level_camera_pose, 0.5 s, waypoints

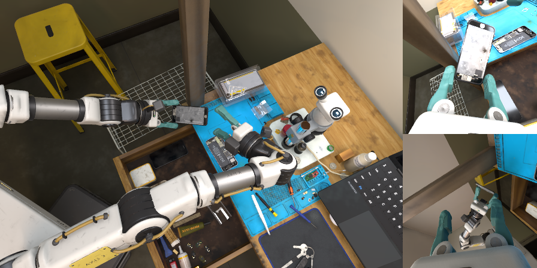R 57 644 277, -68 26 69, 0 94 -35, 72. L -73 722 335, 78 58 25, -4 44 -90, 52. Camera 799, 1 94 35, 100 -1 0
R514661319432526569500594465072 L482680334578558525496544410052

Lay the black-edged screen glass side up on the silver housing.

R514661319433526569500594465072 L472674341599512490484577439043
